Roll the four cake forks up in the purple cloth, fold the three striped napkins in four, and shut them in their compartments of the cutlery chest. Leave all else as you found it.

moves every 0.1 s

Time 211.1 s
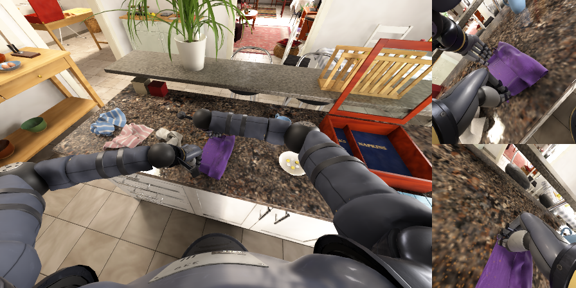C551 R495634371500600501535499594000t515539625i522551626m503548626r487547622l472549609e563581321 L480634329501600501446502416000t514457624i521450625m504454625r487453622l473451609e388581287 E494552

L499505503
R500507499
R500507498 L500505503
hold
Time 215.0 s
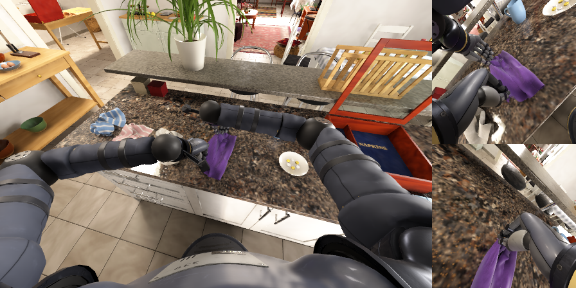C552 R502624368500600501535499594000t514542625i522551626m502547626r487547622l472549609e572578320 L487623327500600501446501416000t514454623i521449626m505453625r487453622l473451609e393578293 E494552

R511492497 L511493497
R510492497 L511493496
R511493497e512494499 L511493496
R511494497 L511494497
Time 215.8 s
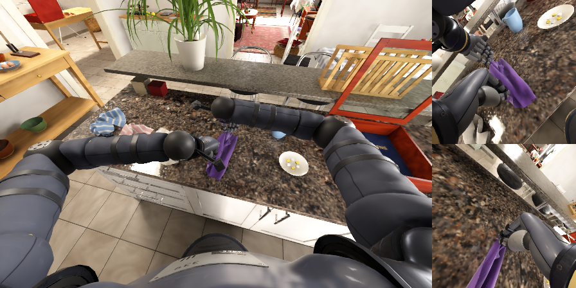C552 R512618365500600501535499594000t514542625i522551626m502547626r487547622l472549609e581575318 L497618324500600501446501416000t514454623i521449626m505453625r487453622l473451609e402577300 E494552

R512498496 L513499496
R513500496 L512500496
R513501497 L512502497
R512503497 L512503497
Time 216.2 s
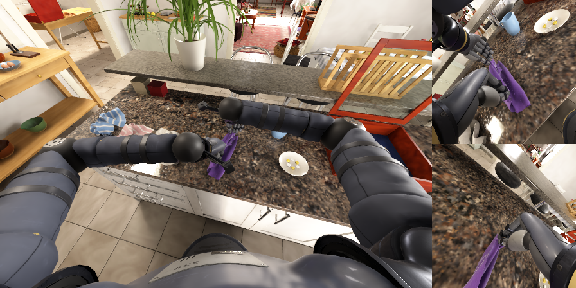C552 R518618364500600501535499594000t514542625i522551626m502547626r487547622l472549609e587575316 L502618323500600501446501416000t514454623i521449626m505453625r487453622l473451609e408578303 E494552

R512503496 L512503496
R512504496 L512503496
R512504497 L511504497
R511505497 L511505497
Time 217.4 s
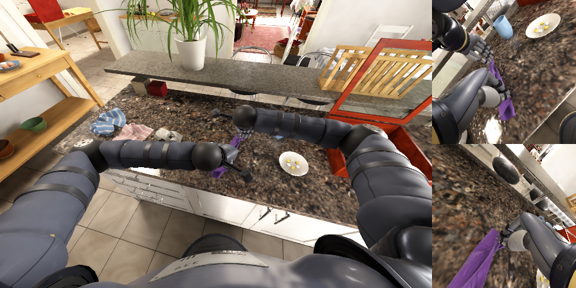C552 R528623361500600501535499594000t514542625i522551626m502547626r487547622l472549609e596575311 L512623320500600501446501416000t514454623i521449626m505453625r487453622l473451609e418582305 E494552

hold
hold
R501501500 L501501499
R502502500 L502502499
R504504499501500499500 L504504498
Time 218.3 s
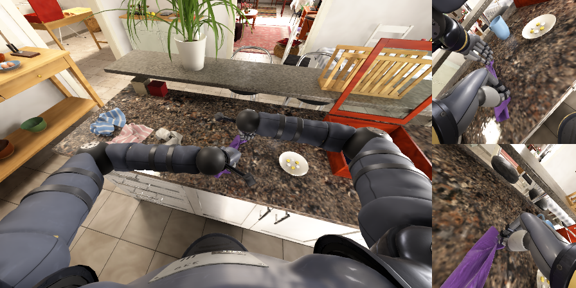C552 R531626360501600501535498594000t514542625i522551626m502547626r487547622l472549609e599576309 L515626319501600501446501416000t514454623i521449626m505453625r487453622l473451609e420585305 E494552

R505506498 L505506498
R505506499 L505506499
R505507499 L505507498
R505507499 L505507499
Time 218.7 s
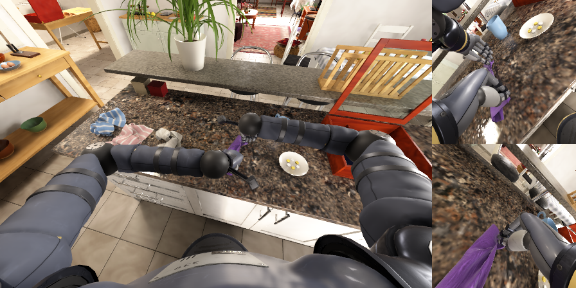C552 R533629359501600501535498594000t514542625i522551626m502547626r487547622l472549609e601577308 L518629318501600501446501416000t514454623i521449626m505453625r487453622l473451609e422586305 E494552

R504506499 L504507499
R503505499 L503505499
R503504499 L503503499
L502502499
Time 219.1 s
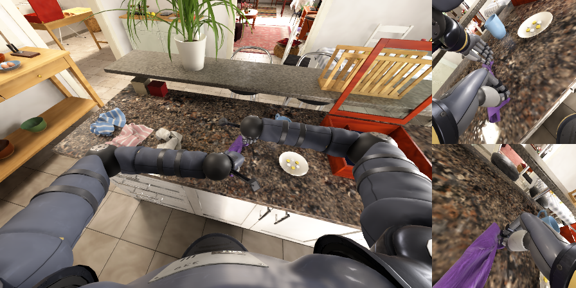C552 R535631359501600501535498594000t514542625i522551626m502547626r487547622l472549609e602578306 L519631318501600501446501416000t514454623i521449626m505453625r487453622l473451609e424587305 E494552

hold
hold
hold
hold
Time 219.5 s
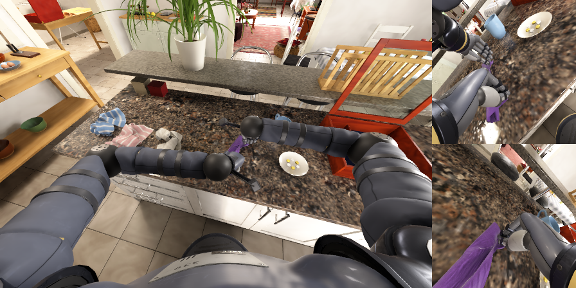C552 R535631359501600501535498594000t514542625i522551626m502547626r487547622l472549609e602578306 L519631318501600501446501416000t514454623i521449626m505453625r487453622l473451609e424588305 E494552

hold
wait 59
R500501500 L499501499
R500502501 L499501498
R500502501 L499502498
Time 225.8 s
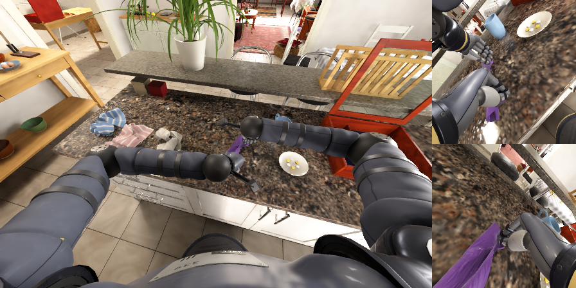C552 R535632359501600501535498594000t514542625i522551626m502547626r487547622l472549609e602579306 L519632317501600501446501416000t514454623i521449626m505453625r487453622l473451609e424588305 E494552

R500502501 L499502498
R501502501 L499502498
R501502502500500501500 L499501497
L499501497
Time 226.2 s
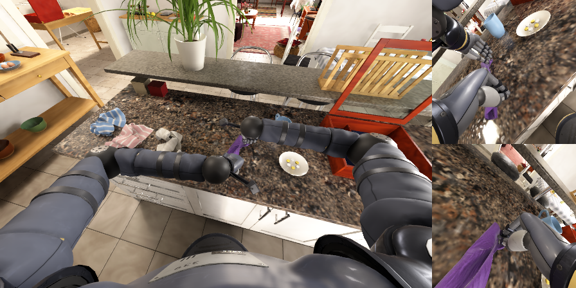C552 R535633360500600501535499594000t514542625i522551626m502547626r487547622l472549609e602579306 L518632316501600501446501416000t514454623i521449626m505453625r487453622l473451609e423588304 E494552

R500501501 L499502498
L499502499500500501500
R500501500
hold
Lt501499499i500503499m499498500r501497500l500496500
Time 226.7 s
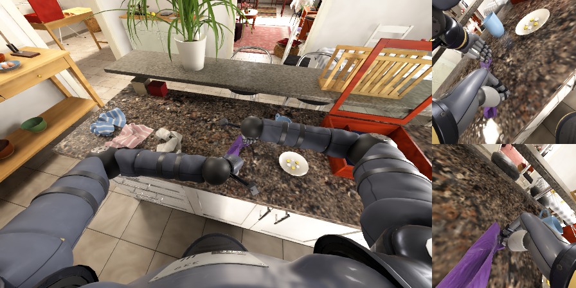C552 R535633360500600501535499594000t514542625i522551626m502547626r487547622l472549609e602579306 L518633316500600501446501416000t514454623i521449626m505453625r487453622l473451609e423589304 E494552

R500500500 Lt501501500i501501500m499497501
Lt500503500i501501500m499497501
Lt500500499
hold
Lt500498499i500502499
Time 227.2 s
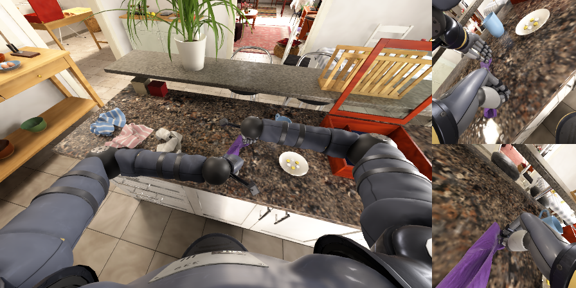C552 R535633360500600501535499594000t514542625i522551626m502547626r487547622l472549609e602579306 L518633316500600501446501416000t514457623i522448626m503450626r488450622l473447609e423589304 E494552

Rt504528487i497484493m503493496r500501500l500501500 Lt500499499i500501499m500499500r499498500l499499501
R500500501t502513494i499497498m501502498r500508501l499506501 L499500499t500506501i501492502m499493501r499493500l499493501
R501500502t501493499i499510500m501513500r500513501l499515501 L499500498t500515501i502484502m500490500r499486500l499488501
R501500503t499485500i497516500m500517500r500514500l500519500 L499500497t500518501i500483501m500485500r500489500l500487500
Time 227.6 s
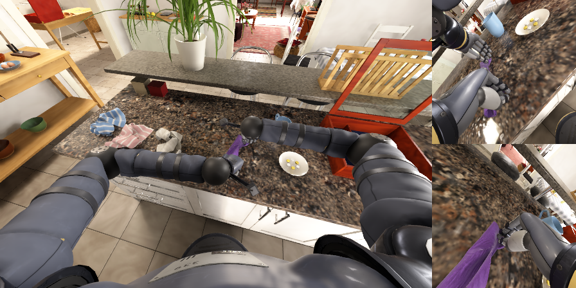C552 R535633361500600501535499594000t515543624i523553626m503552625r487554622l471555610e602579306 L518633315500600501446501416004t514462624i523441628m503444626r487443622l472441610e423589304 E494552

R501500503t500481501i499517500m501516500r501509499l501513499 Lt501513500i499488499r501491500
R500500502t500487501i499510500r500509499 L500500498i498496498r501494500l501494499
R500500502t500495500i499503500m500503500l501503500 L500500497t501501500i499500499
R500499502t500500499 L499500497i499502499
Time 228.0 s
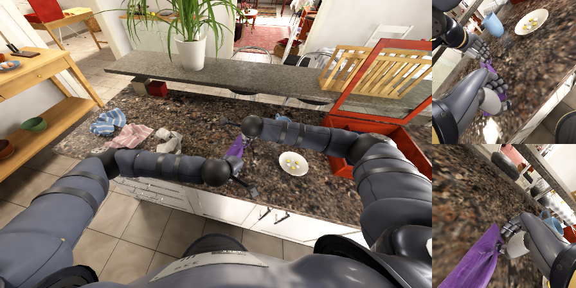C552 R535633362500600501535499594027t515526625i521568626m504567625r487566622l472568609e602579306 L518633314500600501446501416027t515474624i522432626m503433626r488433622l473431609e423589304 E494552

R500499502t500501500i500499500 L499499497
R500500502 Lt500499501m501500500
R501500502 L500500498
hold
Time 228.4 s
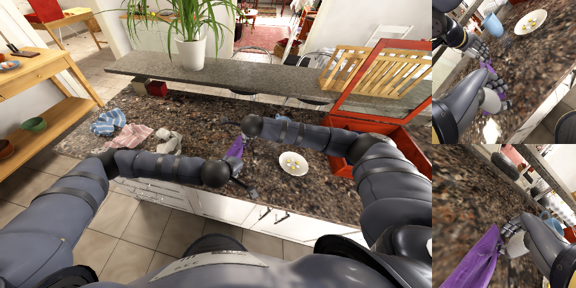C552 R536633363500600501535499594026t515527625i521567626m504567625r487567622l473570610e602579306 L517633313500600501446501416025t515473624i521433626m504433626r488432622l473431609e423589304 E494552

hold
hold
R500491500 L500493500
R499482500 L499484500
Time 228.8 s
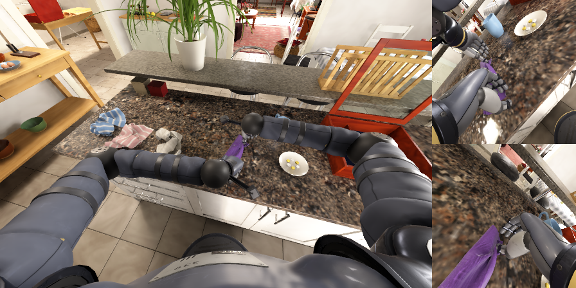C552 R536631363500600501535499594025t515527625i521567626m504567625r487567622l473570610e602578306 L517631313500600501446501416025t515473625i521433626m504433626r488432622l473431609e423589304 E494552

R499472499500498500500e503486504 L498475500e499485507
R500468497499496499500e505483503 L495470501e496481508
R500475494499491499500e509486498 L486472504500502499500
R499485492500486500500 L477478506500505499500
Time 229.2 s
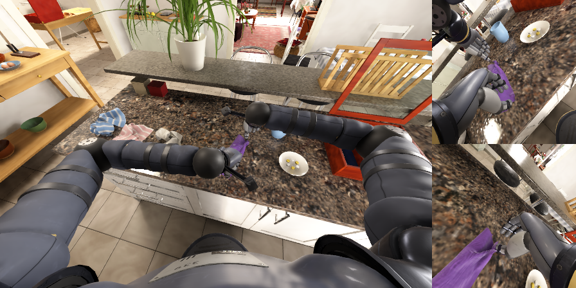C552 R535620361501600501525499597025t515527625i521567626m504567625r487567622l473570610e604572307 L513619315501600501444502417025t515473625i521433626m504433626r488432622l473431609e420582306 E494552

R498491490500483500500 L470484507501507499500
R498492490500483500500 L468487508501507499500
R499492490500483500500 L468488508501507499500
R499492490500483500500 L469487508501507499500
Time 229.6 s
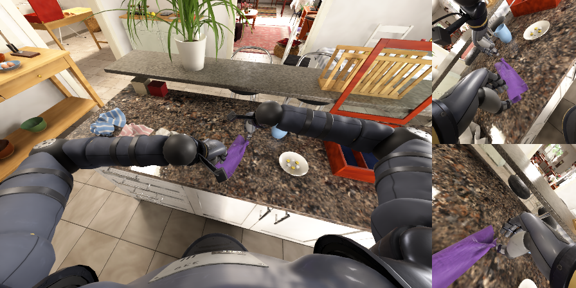C552 R535616357501600501500499600025t515527625i521567626m504567625r487567622l473570610e610570302 L500614318503600502435504424025t515473625i521433626m504433626r488432622l473431609e404577301 E494552

R499492490499483500500 L469487508501506499500
R499492490499483501500 L469488508500506499500
R499493490500483501500 L468488508500507499500
R499493490500483500500 L468488508501507499500
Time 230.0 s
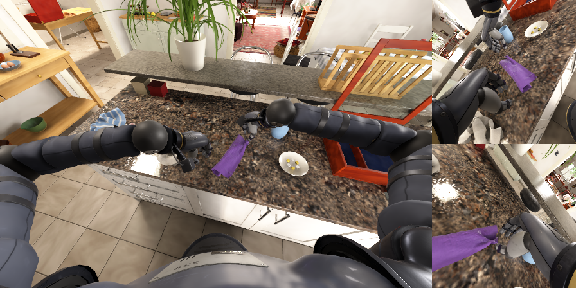C552 R534613352500600501474499597025t515527625i521567626m504567625r487567622l473570610e616567298 L486608322505600503428505431025t515473625i521433626m504433626r488432622l473431609e388571291 E494552

R499492490500483500500 L468487508501506499500
R499492490500483500500e510490491 L468488508501506499500e476483475
R500493490500483500500 L469488508501507499500
R499492490500483500500 L469487508500507499500
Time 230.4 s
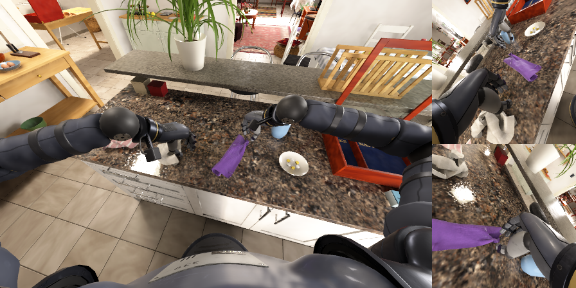C552 R534609348501600501450500587025t515527625i521567626m504567625r487567622l473570610e620564294 L472602325507600504422508438025t515473625i521433626m504433626r488432622l473431609e377564280 E494552

R499492490499483500500 L469487508500507500500
R499492490499483500500 L468488509501507500500
R499493490500483501500 L468488509501507499500
R499493490500484501500 L469488508501506499500
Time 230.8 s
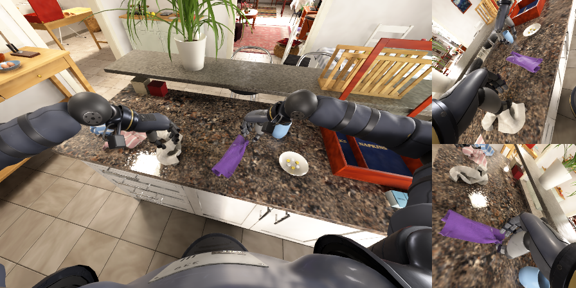C552 R533606343500600501430500571025t515527625i521567626m504567625r487567622l473570610e622562291 L459597329508600505416509447025t515473625i521433626m504433626r488432622l473431609e370561270 E494552

R500494492500487500500 L475491506501505499500
R500496495500490500500 L483494504500504500500
R500498498 L491497502
R500499499
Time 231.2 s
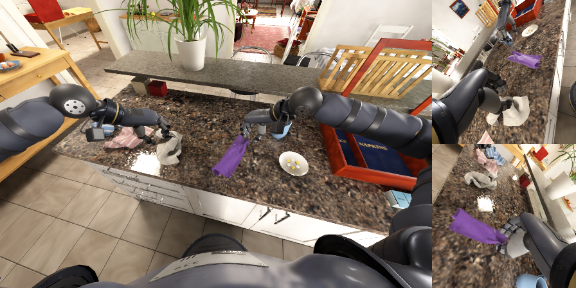C552 R533605342500600501422500562025t515527625i521567626m504567625r487567622l473570610e623561289 L452595331509600505414510451025t515473625i521433626m504433626r488432622l473431609e368560266 E494552

L500500500
hold
R499500500t500496500i500503500m500504500r500504500l500503500
R496503500500499500500t500488500i500511500m500512500r500512500l500512500 L501502500500501499500
R493506500t500486500i500513500m500514500r500513500l500514500 L502503500501503499500
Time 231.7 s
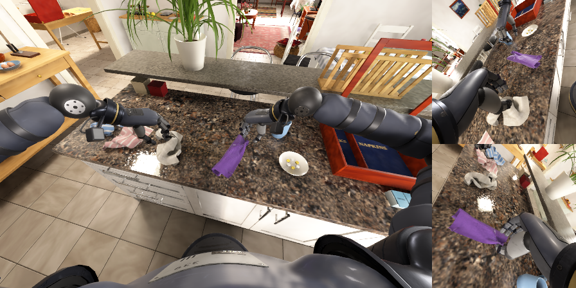C552 R533605341500600501422500562033t515523625i521571626m504571625r487572622l473573610e623561290 L452595331509599504413510451025t515473625i521433626m504433626r488432622l473431609e368560266 E494552

R488508499499498500500r500510500l500510499 L502505499501504498500
R484510498499497500500l500504499 L503506499501505498500
R482511498 L503508499501506498500
R482512498501498500500 L504508498501506498500
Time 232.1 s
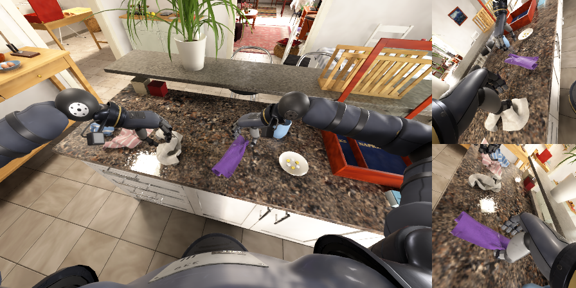C552 R526609341500600500420500560053t515513625i521581626m504581625r487581622l472583609e619564294 L454597330512599505410513458025t515473625i521433626m504433626r488432622l473431609e368562266 E494552

R483511499501497500500 L504507499501506498500
R483511499500497500500e490504511 L504507499501506497500
R483512498500498500500 L504507499501506497500
R483512498500498500500 L504507498501506498500
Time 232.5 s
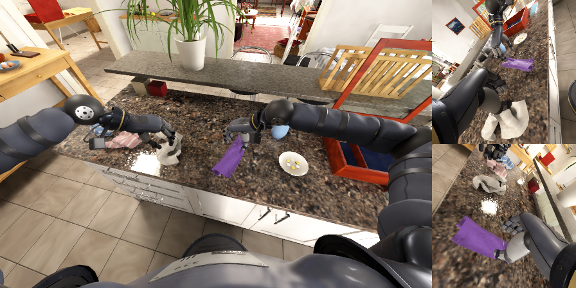C552 R519614340500600500418500557054t515512625i521581626m504581625r487581622l472584609e614566299 L456601330517598505408517466025t515473625i521433626m504433626r488432622l473431609e369564266 E494552

R486514499500498501500 L504507498501506498500
R490517499500498501500 L504507499501505498500
R494519499 L504507499501505497500
R497520500 L504507499501506497500
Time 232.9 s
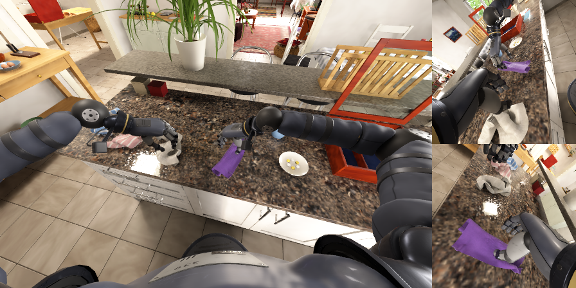C552 R514621340499600500416500554054t515512625i521581626m504581625r487581622l472584609e611571301 L458604329520598505406521474025t515473625i521433626m504433626r488432622l473431609e370567266 E494552

R499520500 L503507498501506498500
R500520499 L503507499501506498500
R500516499 L503506499500505498500
R500511500 L503504499500503499500
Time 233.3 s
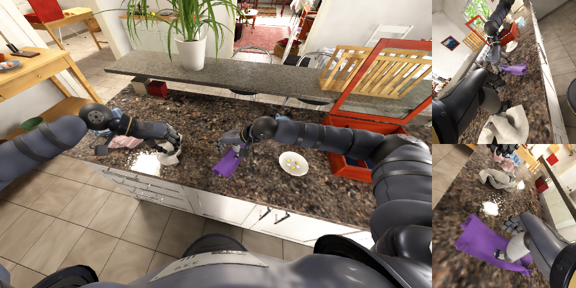C552 R514630340499600500416500554054t515512625i521581626m504581625r487581622l472584609e610574301 L459607329524597504405524483025t515473625i521433626m504433626r488432622l473431609e371569268 E494552

R501506501
R501502500
hold
hold
R500500500
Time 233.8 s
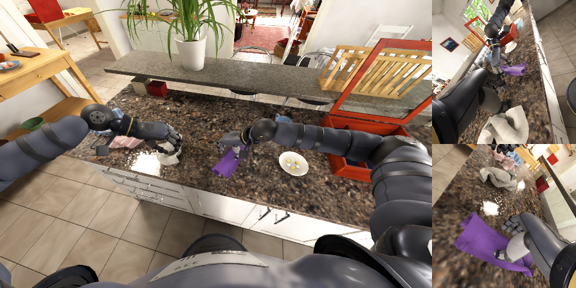C552 R514631340499600500416499554054t515512625i521581626m504581625r487581622l472584609e610575301 L459607329524597504404525484025t515473625i521433626m504433626r488432622l473431609e371570268 E494552

R500502500
R501503499
R501504499
R501504499
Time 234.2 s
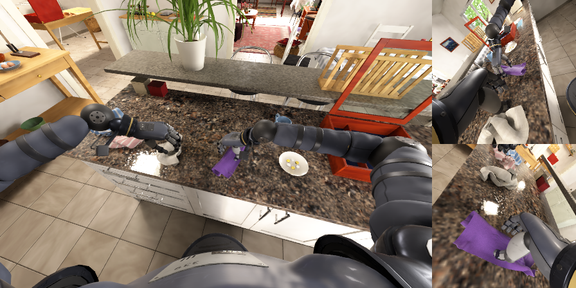C552 R514633340499600500416499554054t515512625i521581626m504581625r487581622l472584609e610576300 L459607329524597504404525484025t515473625i521433626m504433626r488432622l473431609e371570268 E494552

R501504499501500500500
R501503499
R500502499
hold
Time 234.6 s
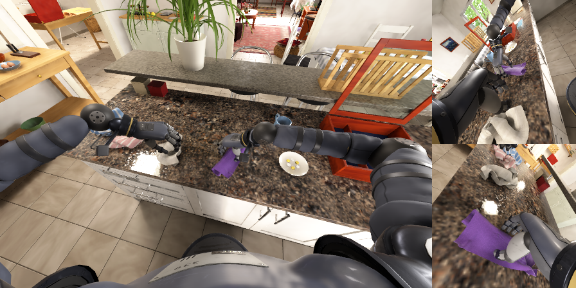C552 R514634340499600501416499554054t515512625i521581626m504581625r487581622l472584609e611576300 L459607329524597504404525484025t515473625i521433626m504433626r488432622l473431609e371570268 E494552

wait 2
R500501500
R500504500
R500506500
R501507500
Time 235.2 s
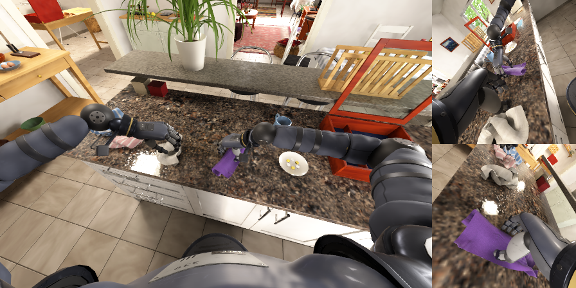C552 R514634340499600501416499554054t515512624i521581626m504581625r487581622l472584609e610577300 L459607329524597504404525484025t515473625i521433626m504433626r488432622l473431609e371570268 E494552

R501508500 L500501500
R501507500
Ri500501500
R502506500t501502500
hold
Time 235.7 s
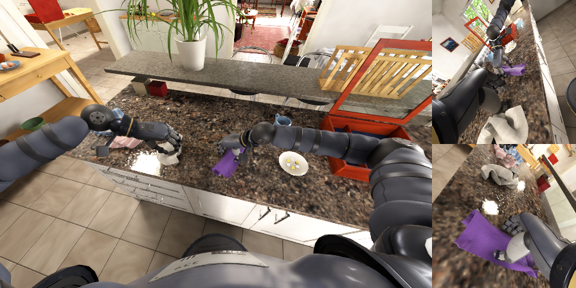C552 R514634340500600501416499554055t515511624i521581626m504582625r487581622l472584609e610577300 L459607329524597504404525484025t515473625i521433626m504433626r488432622l473431609e371570268 E494552

Ri500501499
Rt501502500
R501506500
hold
Rt500506501i500495501m500495500r500495500l500494500
Rt500506500
Ri500495500m500495500r500495500l500494500
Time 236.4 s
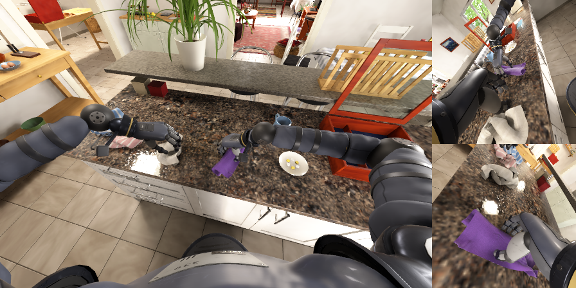C551 R514634340500600501416499554051t515512625i521578626m504578625r487578622l472579609e610577300 L459607329524597504404525484025t515473625i521433626m504433626r488432622l473431609e371570268 E494552

Ri500495500m500495500r500495500l500494500
Ri500495500m500495500r500495500l500494500
Rt500505500i500495500m500495500r500495500l500494500
Rt501505500i500495500m500495500r500495500l500494500
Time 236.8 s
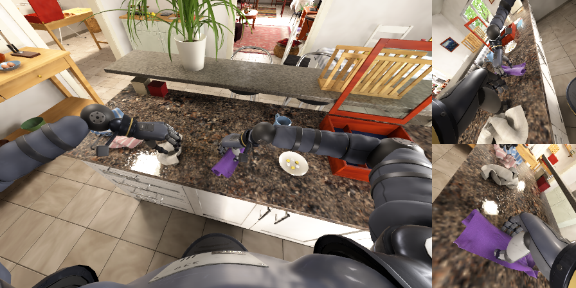C552 R514634340499600501416499554045t514514624i521575626m504572625r487572622l472572609e610577300 L459607329524597504404525484025t515473625i521433626m504433626r488432622l473431609e371570268 E494552

Rt501506500i500494500m500495500r500495500l500495500
Ri500494500m500495500r500495500l500495500
Rt500506500i500494500m500495500r500495500l500495500
Rt500506500i500493500m500495500r500495500l500495500
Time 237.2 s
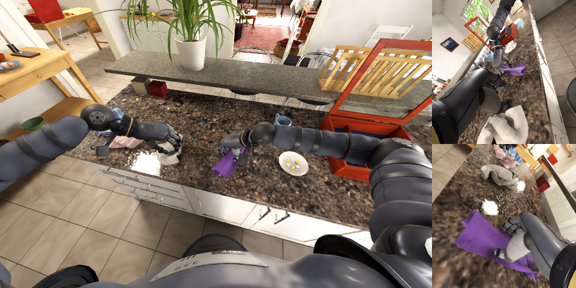C552 R514634340499600501416499554038t515516624i521571626m504567626r487566622l472566609e610577300 L459607329524597504404525484025t515473625i521433626m504433626r488432622l473431609e371570268 E494552

Rt500506500i500493500m500495500r500495500l500495500
Rt500506500i500492499m500494500r500495500l500495500
Rt501506500i500491499m500494500r500495500l500495500
Rt501507500i500491499m500493499r500495500l500495500
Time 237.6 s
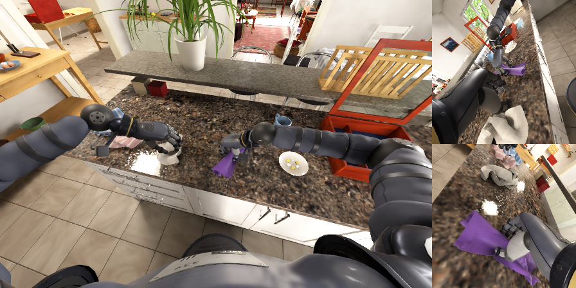C552 R514634340499600501416498554029t514519624i521564626m504563626r487560622l472560609e610577300 L459607329524597504404525484025t515473625i521433626m504433626r488432622l473431609e371570268 E494552

Rt501502500m500493499r500494500l501495500
Ri500493500m500497499r500494500l501495500
Rt501507499i499496499m500497499r501496500l500499500
Rt501513498i499494498m500496498l500501500
